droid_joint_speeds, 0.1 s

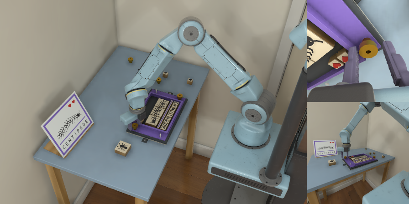R joints 8 45 35 109 -53 45 -112, 532 139 49, 0 0 -100, 46 89 0, 35. Torso joints 461. Base. Camera 34 1140 1331, 27 -64 -72, -92 -39 0

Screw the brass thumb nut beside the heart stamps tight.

[-0.02, -0.02, -0.01, 0.02, 0.01, -0.03, 0.05, 0.99, 0.000, 0.000, 0.000, 0.00]
